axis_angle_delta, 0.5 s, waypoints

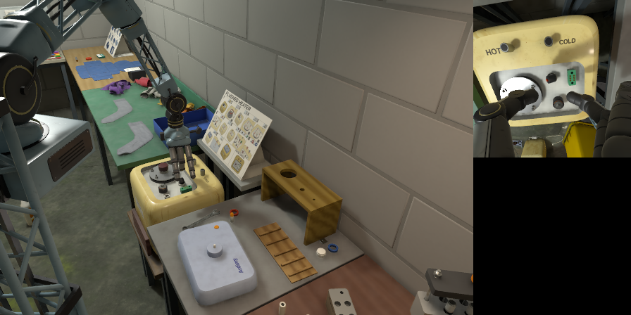R 681 -139 107, 0 0 -100, -85 -53 0, 51, tips 0 -37 167, 30 123 159, 0 37 170, -30 124 157. Camera -455 -644 878, 83 19 -52, 23 -97 0

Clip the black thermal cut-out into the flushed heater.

position: 0.4 -0.6 -0.2; rotation: 0.91 0.34 -0.24 0.5; gripper: 15.2; thumb: 0.0 -5.5 0.8; index: 0.0 0.2 -0.2; middle: 0.0 5.3 0.8
